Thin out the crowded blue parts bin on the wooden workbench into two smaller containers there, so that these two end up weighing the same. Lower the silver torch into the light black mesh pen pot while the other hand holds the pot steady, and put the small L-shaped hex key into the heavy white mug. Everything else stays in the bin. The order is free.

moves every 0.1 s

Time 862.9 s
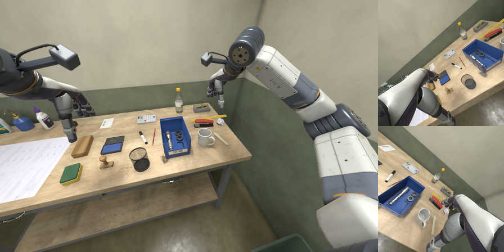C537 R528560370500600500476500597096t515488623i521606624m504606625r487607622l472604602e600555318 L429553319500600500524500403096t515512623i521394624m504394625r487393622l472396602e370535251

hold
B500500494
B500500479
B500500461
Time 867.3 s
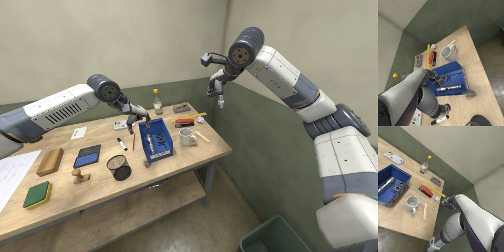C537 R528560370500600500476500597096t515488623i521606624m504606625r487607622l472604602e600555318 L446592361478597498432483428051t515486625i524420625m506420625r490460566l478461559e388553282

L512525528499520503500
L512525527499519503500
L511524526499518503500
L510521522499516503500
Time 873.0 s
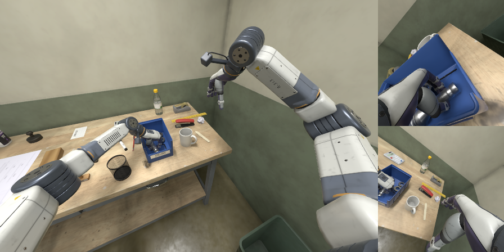C537 R528560370500600500476500597096t515488623i521606624m504606625r487607622l472604602e600555318 L452642380497600502412499452022t516481624i522444625m506446625r490460561l479460555e410584292

L500491499r500499497l500500498
L500481500
L501470500t501458484i497521490r500499498l500499498e493483502
L502456500e491476502
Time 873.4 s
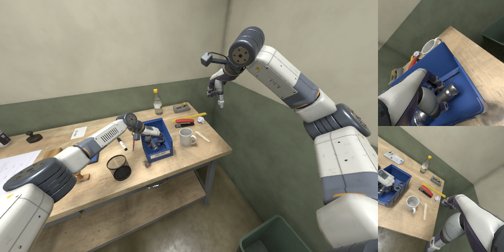C537 R528560370500600500476500597096t515488623i521606624m504606625r487607622l472604602e600555318 L452634380497600502412499452022t514481624i524444625m506445626r490459558l478459552e408581292

L502448498m498523486r500499498e489472501
L502444498500499499500i495519491l500499499
L502446498499498498500
L501453498499495494500t506458485i494517492m498524485r500499499
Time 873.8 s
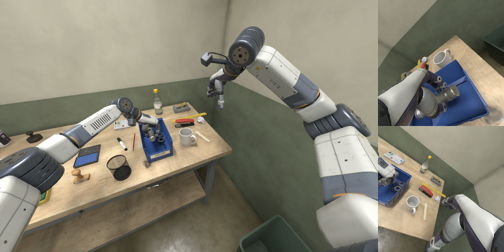C537 R528560370500600500476500597096t515488623i521606624m504606625r487607622l472604602e600555318 L453614380499600502413500450020t508481624i528448624m507444627r490458556l478458551e405571293

L501461497498493490500t510457485i492513494r500498499
L500470496497490486500m497525484
L499473497497488484500t511457484i494515492m498525484
L499477497496487483500
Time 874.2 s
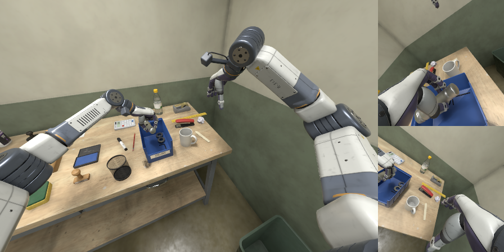C537 R528560370500600500476500597096t515488623i521606624m504606625r487607622l472604602e600555318 L454602378517599499422513439021t512481624i529447624m507445626r490457556l478458551e400569290

L499478496497487483500
L500477496497487482500t510457484i491515493e483505488
L500477496497487483500e482502486
L500477496496488483500
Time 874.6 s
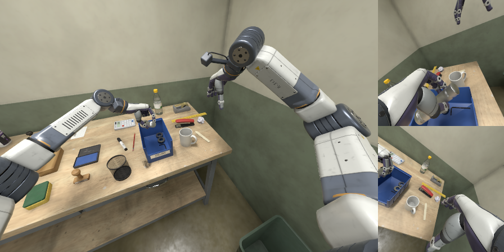C537 R528560370500600500476500597096t515488623i521606624m504606625r487607622l472604602e600555318 L455593377539592499438526426021t514482624i528446625m507445626r490457556l478458551e394571286

L500478495496488483500t509457484i491518491
L500478495497488483500
L500479496497488484500
L500484496498491488500
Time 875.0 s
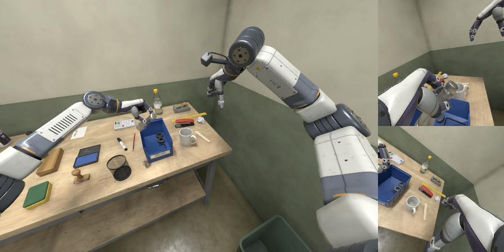C537 R528560370500600500476500597096t515488623i521606624m504606625r487607622l472604602e600555318 L456585375558582503457534416021t519482624i522444625m506447625r490457556l478458551e388573281

L500489497498494492500t503457484m498521486
L500495499499497496500
Lt501457484
hold
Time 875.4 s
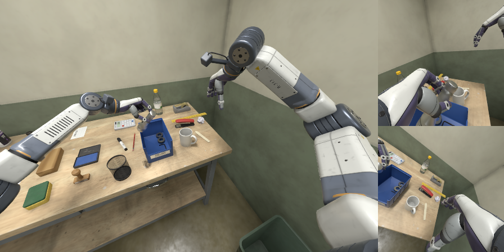C537 R528560370500600500476500597096t515488623i521606624m504606625r487607622l472604602e600555318 L456583375562578504462535414021t519482624i522444625m506447625r490457556l478458551e387574279

L500499499t500457484
L500499499
hold
Lt499457484
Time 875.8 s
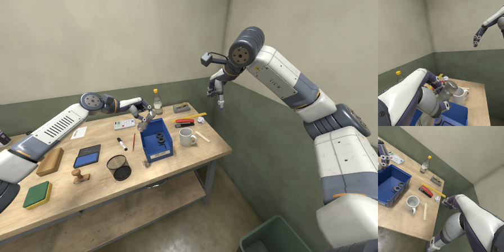C537 R528560370500600500476500597096t515488623i521606624m504606625r487607622l472604602e600555318 L456583375562578504462535414021t519482624i522444625m506447626r490457556l478458551e387574279

hold
hold
R496502498500501501500 L497499498500499499500
R491505495500502503500 L493500495500498497500
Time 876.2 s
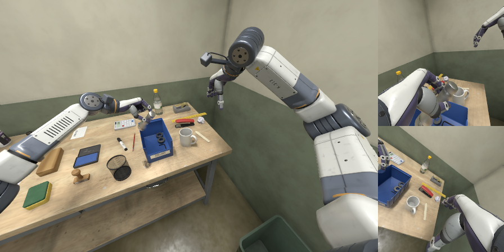C537 R528561370500600500476500597096t515488623i521606624m504606625r487607622l472604602e600555318 L456583375562578504462535414021t516481624i522445625m506446626r490457556l478458551e386574278

R483510490501503505500 L487501490499497495500
R477514487501505507500 L482502486498496492500
R468520482501507509500 L477502481497495489500t501458485i497519491m498523485
R462524479501508511500 L472503478496494486500e478513467
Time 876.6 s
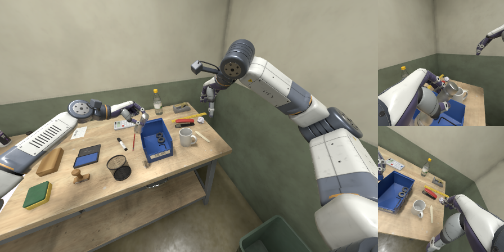C537 R518567364489599502484497599096t515488623i521606624m504606625r487607622l472604602e598558319 L449584369571570506472536411021t515482624i526446625m506446626r490457556l478458551e381578272

R457527476501508513500 L469503475496493485500
R456527476501509513500 L467503474495492484500t503457484i493514493
R456528475501510513500 L468503473495492484500t506456484i492512494m498524484
R455528475501510514500 L468504473495492484500
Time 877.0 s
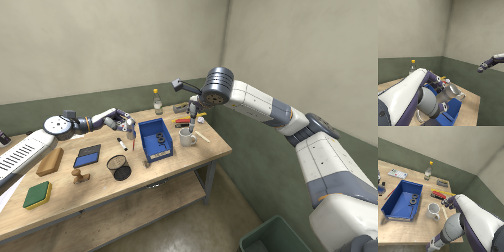C537 R502576357475597505495493600096t515488623i521606624m504606625r487607622l472604602e592565322 L438584361582557510487535407021t511482624i525447625m506446626r490457556l478458551e373583257

R455529476502509514500 L468504474496493484500t508457485i495515493
R455528476502509514500 L468504474496493484500
R455529475501509513500 L469504474496493484500
R454529474501510514500 L471504475496493485500
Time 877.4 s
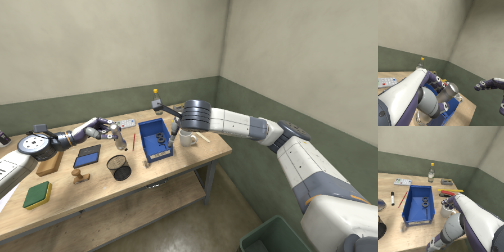C537 R485586348459591511508491599096t515488623i521606624m504606625r487607622l472604602e580574326 L426585351591539516503531405021t513482624i523446625m506446626r490457556l478458551e368588241

R454528475501510514500e459516507 L475503479496494487500
R455528475501510514500e461502508 L480502482497495489500
R456528476502509513500e459491508 L485502487498496492500e500508481
R456529476502509513500e454489507 L490502491499498495500e502509487
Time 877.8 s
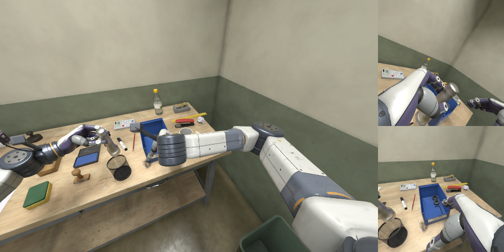C537 R465598337444580520524492597096t515488623i521606624m504606625r487607622l472604602e565577329 L418586344594525522516525404021t513482624i523446625m506446626r490457556l478458551e367590230

R455530476501509513500e448488505 L495501496499499497500e502507494
R455530479501510514500e446488502
R457529485501509513500e446488498
R460528491501509513500e447488494
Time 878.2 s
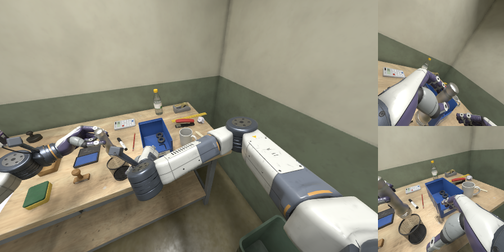C537 R447609331434569529537496593096t515488623i521606624m504606625r487607622l472604602e545572330 L417586343595523522517524404021t513482624i523446625m506446626r490457556l478458551e367592228

R465526496501508511500e454488493
R472522500501507509500e463489493
R480517503501504506500e474491494
R488511504500503504500e484493496 Lt507457484i496517492m498524483
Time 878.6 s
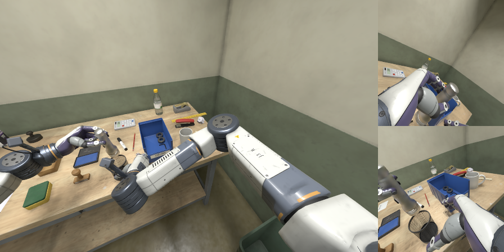C537 R437617331429561535544499590096t515488623i521606624m504606625r487607622l472604602e530568327 L417586343595523522516524404021t513482624i523446625m506446626r490457556l478458551e368592229

R494506503
R498502501500501501500
hold
Lt501457484i503518491m498522485
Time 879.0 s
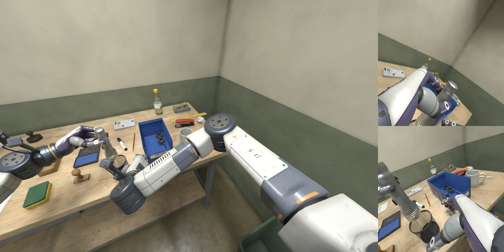C537 R436618332429560536545500589096t515488623i521606624m504606625r487607622l472604602e527568327 L417586343595523522516524404020t517482624i517446625m506447624r490457556l478458551e367592229

hold
hold
R497503502e499506499 Lt500457484i500518492
R492506504e499513498 L500500500500500499500e503507500
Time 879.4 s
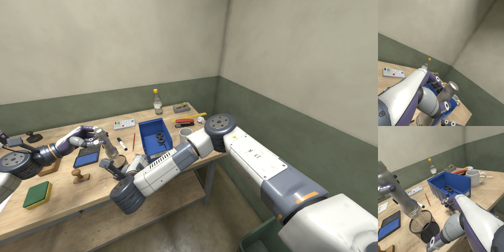C537 R435618332429560536545500589096t515488623i521606624m504606625r487607622l472604602e527568327 L417586343595523522516524404021t516482624i524446625m507447625r490457556l478458551e367592229

R485512507e497526495 L500501500t499457484i498516493
R480516510e493526493 L500502500501500498500i494512495
R478520511 L499502500t506456485i495511495m497524484
R477519511 Lt506457485i498515493
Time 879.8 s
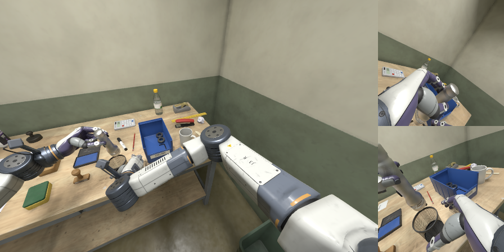C537 R428625336429560536545500589096t515488623i521606624m504606625r487607622l472604602e525577324 L417587343595521523517525405021t512482624i524447625m506446625r490457556l478458551e369595228

R479518510 L500500500
R481515509
R485513507e487503493 Lt506457485i496514494
R488510506
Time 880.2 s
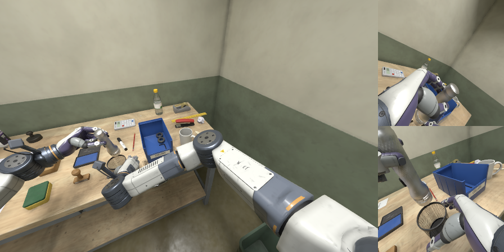C537 R421631339429560536545500589096t515488623i521606624m504606625r487607622l472604602e519580321 L417587343595521522517525405021t512482624i524447625m506446625r490457556l478458551e369595229

R492507504
R495505503
hold
hold
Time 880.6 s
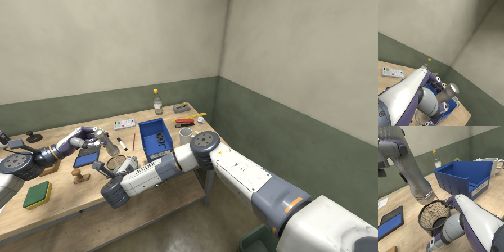C537 R419632340429560536545500589096t515488623i521606624m504606625r487607622l472604602e517580319 L417587343595521522517525405021t513482624i524446625m506446625r490457556l478458551e369595229

R500500500
Lt507457485i496515493
hold
hold
Rt500505501i500495501m500495500r500495500l500497502
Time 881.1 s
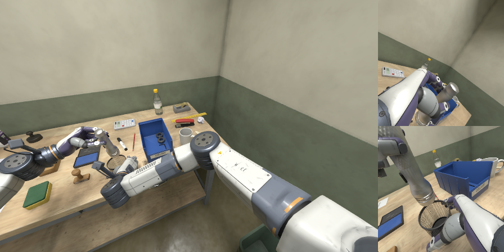C537 R419632340429560536545500589096t515488623i521606624m504606625r487607622l472604602e517580319 L417587343595521522517525405021t514482624i524446625m506446625r490457556l478458551e369595229

hold
Ri500493501m500495500r500495500l500497502
Rt500506500i500494500m500495500r500495500l500496502
Rt500506500i500495500m500495500r500495500
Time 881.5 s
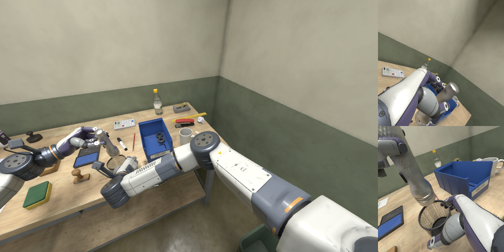C537 R419632340429560536545500589090t515494624i521598626m504600625r488601622l472601604e516580319 L417587343595521522517525405021t514482624i524446625m506446625r490457556l478458551e369595229

Rt500506500i500496500m500495500r500495500l500497502
Rt500506500i500495500m500495500r500495500
Rt500506500i500495500m500495500r500495500l500498501
Rt500506500i500495500m500495500r500495500l500495502
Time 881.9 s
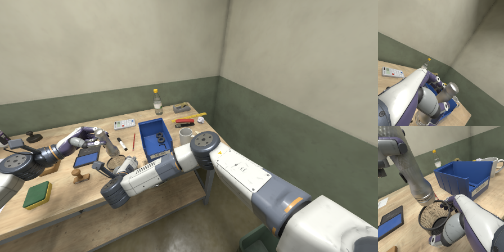C537 R419632340429560536545500589077t515501624i521592625m504594625r488594622l472596606e516580319 L417587343595521522517525405021t514482624i524446625m506446625r490457556l478458551e369595229

Rt500501500i500501500m500495500r500495500l500495502
Rm500495500r500495500l500495502
Rt500506501i500497500m500499500r500495500l500497501
Rt500512501i500494500r500497500
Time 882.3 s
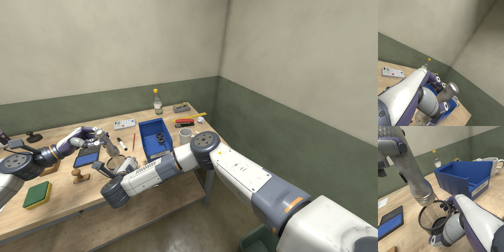C537 R419632340429560536545500589075t515502624i521591625m504592625r488587622l472589609e516580319 L417587343595521522517525405021t514482624i524446625m506446625r490457556l478458551e369595229

Rt500516500i500493500m500499500
Rt500514500m500497500r500498500
hold
Rt500512500i500493501m500496500
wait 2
L500502500498500499500
L500504500495499498500
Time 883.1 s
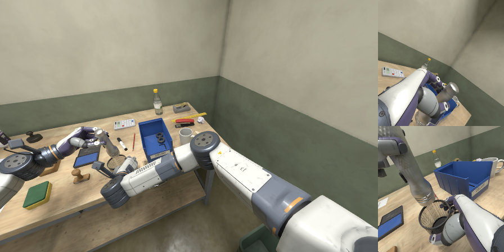C537 R419632340429560536545500589073t515504624i521591626m504592625r488587622l472589609e516580319 L417587343595521522517524404021t514482624i524446625m506446625r490457556l478458551e369595229

L499508500491498497500
L499512500488497497500
L499519500489498498500
L499526499492498499500
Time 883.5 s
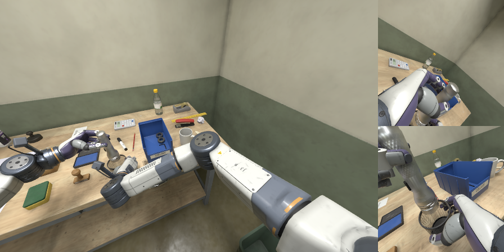C537 R419632340429560536545500589073t515504624i521591626m504592625r488587622l472589609e516580319 L417591343595521522520511403021t514482624i524446625m506446625r490457556l478458551e367592228

L498533499
L497536499
L497536500
L498535499
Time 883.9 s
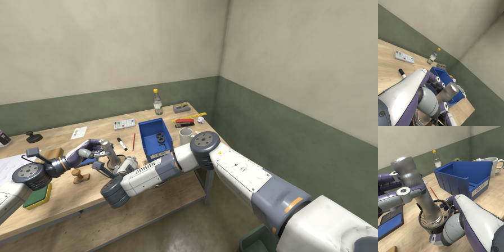C537 R419632340429560536545500589073t515504624i521591626m504592625r488587622l472589609e516580319 L416605343595521523522507403021t514482624i524446625m506446625r490457556l478458551e370598227

L499529499
L499524499t505457485i496516492
L499516500
L500512500
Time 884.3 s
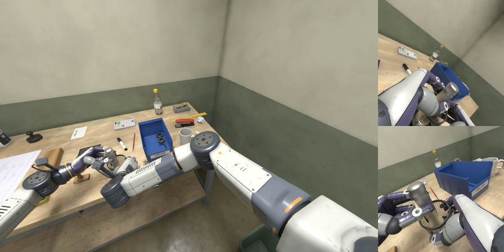C537 R419632340429560536545500589073t515504624i521591626m504592625r488587622l472589609e517580319 L415615343595521523521508403021t514481624i521445625m506446625r490457556l478458551e373603227

L500507500
L500505500t504458485i499518492
hold
hold
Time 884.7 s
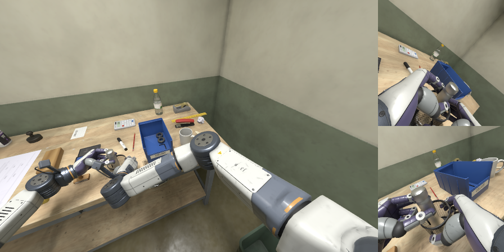C537 R419632340429560536545500589073t515504624i521591626m504592625r488587622l472589609e516580319 L415617343595521523522508403021t515481624i522445625m506446625r490457556l478458551e374605227

hold
Lt501477495i499509496m499513493
Lt501500500i499500500m500501500
Lt500502500i499498500m500498500
Lt500503499i500496500m501496500
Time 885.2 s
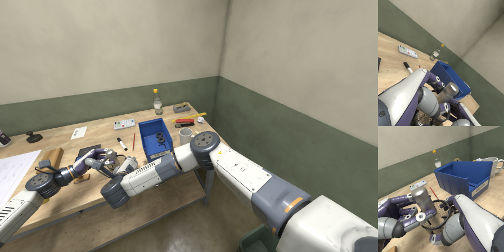C537 R419632340429560536545500589073t515504624i521591626m504592625r488587622l472589609e516580319 L415617343595521523522508403025t514484624i522444626m505445625r490457556l478458551e374605227

Lt501506499i500486500m500484499r500501502l500501501
Lt501516499i500474500m500473499r500504504l500500503
Lt501516500m500472500r500501505l500501504
Lt500507501i501481500r500501503l501503504
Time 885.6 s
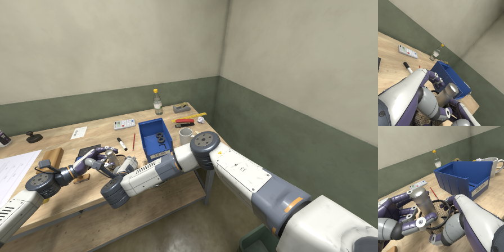C537 R419632340429560536545500589073t515504624i521591626m504592625r488587622l472589609e516580319 L415617343595521523522507403053t515494624i522426626m506425625r490459558l478459553e374605227

Lt500497501r500500506l501502505
hold
Lt500495500
Lr500500502l500500502
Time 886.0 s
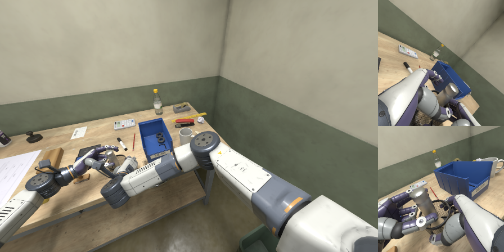C537 R419632340429560536545500589073t515504624i521591626m504592625r488587622l472589609e516580319 L415617343595521523522507403066t515493624i523413626m506413625r490460565l478461559e374605227

hold
L500499500
hold
L499498500
L495497499
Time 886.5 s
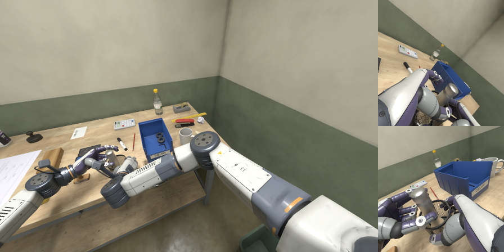C537 R419632340429560536545500589073t515504624i521591626m504592625r488587622l472589609e516580319 L415616343595521523522507403066t515493624i523413626m506413625r490460566l478461560e374605227

L490495497
L483490496
L476484494e496494495
L470476493
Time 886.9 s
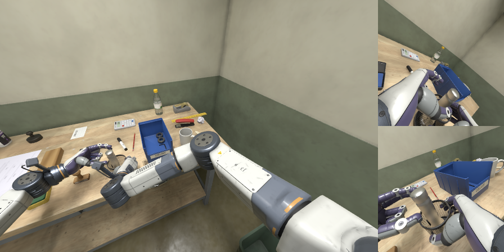C537 R419632340429560536545500589073t515504624i521591626m504592625r488587622l472589609e516580319 L409613342595521523522508403066t515493624i523413626m506413625r490460566l478461560e372603226

L467469492
L466462492
L467459492
L472463493
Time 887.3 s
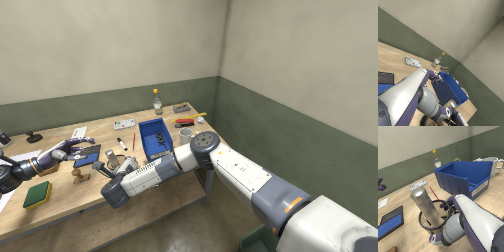C537 R419632340429560536545500589073t515504624i521591626m504592625r488587622l472589609e516580319 L395598338595521523522507403066t515493624i523413626m506413625r490460566l478461560e369596223

L479473495
L487482497
hold
hold
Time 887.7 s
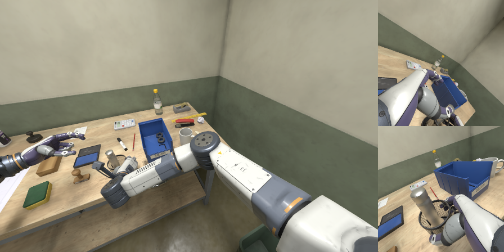C537 R419632340429560536545500589073t515504624i521591626m504592625r488587622l472589609e516580319 L391592337595521523522507403066t515493624i523413626m506413625r490460566l478461560e367592223

hold
Rt500509500i499494500m500497500r500498500
Rt500503500i500498500m500499500r500499500
Rt500499500i500501500m500501500r500501500l500501500
Rt500497500i500504500m500504500r500504500l500503499
Rt500495500i500505500m500506500r500506500l500505498
Rt500485498i500513499m500513500r500518500l500511495
Rt500487499r500515500
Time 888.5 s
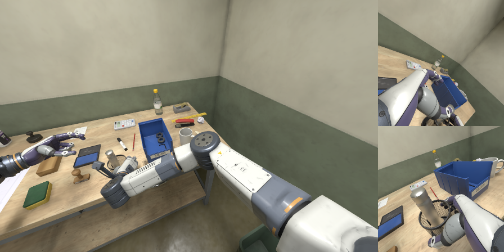C537 R419632340429560536545500589094t515493624i521602625m504602626r487600622l473595607e516580320 L391592337595521523522507403066t515493624i523413626m506413625r490460566l478461560e367592223

Rl500509496
Rr500504500l499507497
Rl499506497
Rr500501500
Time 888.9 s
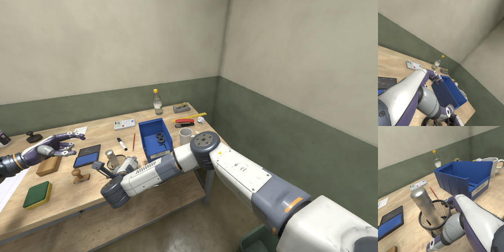C537 R419632340429560536545500589096t515487623i521604625m504607625r487607622l472603603e516580319 L391592337595521523522507403066t515493624i523413626m506413625r490460566l478461560e367592223

hold
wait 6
R500499500
R501499499
hold
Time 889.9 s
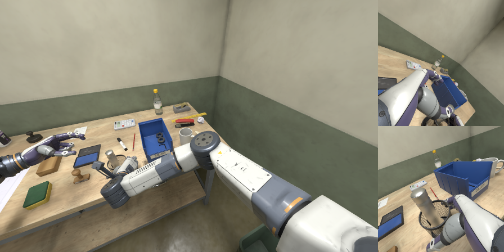C537 R419632340429560536545500589096t515487623i521604625m504607625r487607622l472604602e517580320 L391592337595521523522507403066t515493624i523413626m506413625r490460566l478461560e367592223

R503498499
R505495498500499499500
R510491495
R514488493501498498500e514494508
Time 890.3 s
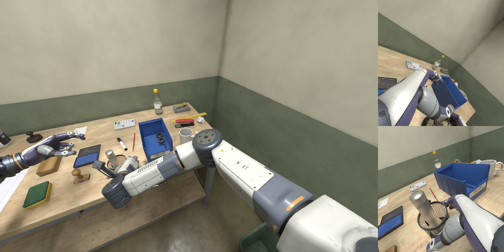C537 R421630339429561536544499590096t515487623i521604625m504607625r487607622l472604602e518579321 L391592337595521523522507403066t515493624i523413626m506413625r490460566l478461560e367592223

R517484492501496496500e517495509
R518480493502495494500e520494510
R517476495503493492500e520491510
R515474498504491491500e518484510
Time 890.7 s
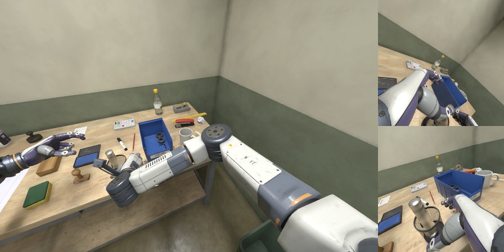C537 R428622336432566533537493592096t515487623i521604625m504607625r487607622l472604602e525577324 L391592337595521523522507403066t515493624i523413626m506413625r490460566l478461560e367592223

R511472502504489489500e516475510
R507472506505488487500
R504472508505487485500
R503472509505486485500
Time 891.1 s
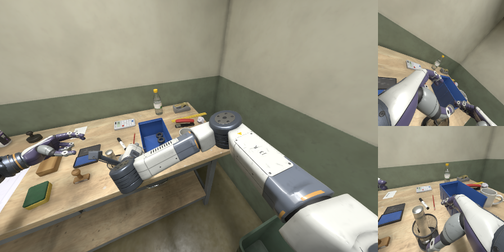C537 R431613338438574527523483596096t515487623i521604625m504607625r487607622l472604602e530566328 L391592337595521523522507403066t515493624i523413626m506413625r490460566l478461560e367592223

R503472509505486485500e513474505
R503473509505487485500
R503475511506487485500
R503477513506486485500
